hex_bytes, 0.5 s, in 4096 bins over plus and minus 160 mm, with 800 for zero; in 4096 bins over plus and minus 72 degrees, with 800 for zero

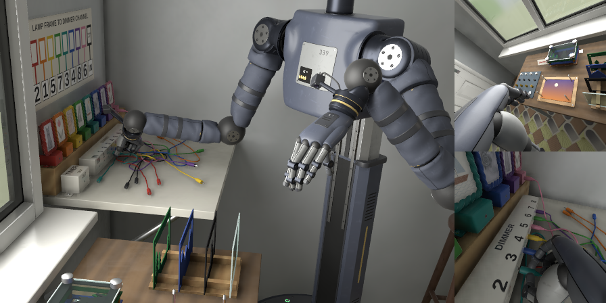R -350 630 1664, -47 88 10, 20 0 98, 0, tips 17 36 106, 18 56 108, 7 45 63, -10 43 56, -22 41 51. L 186 386 952, 0 100 0, 79 0 61, 96, tips 15 12 123, 21 -106 124, 4 -106 125, -13 -107 122, -28 -104 102. Base. Camera 646, 2 34 94, 100 -5 0

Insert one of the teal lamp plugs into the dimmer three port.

8717DB83A7EE80281CFFF8008008008008008008008008008008008008008008008008008008008008000008008008008008008008008008008008008008008008007FD8007FF
